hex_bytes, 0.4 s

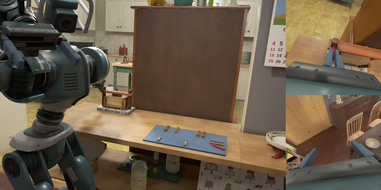R -197 53 520, 63 50 -59, -69 2 -72, 110. L -284 363 1739, 24 68 69, 94 1 -33, 8. Base. Camera 1324, 1 22 98, 100 -5 0

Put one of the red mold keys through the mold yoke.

80080080080080080000085780585B800800800FFF800800800
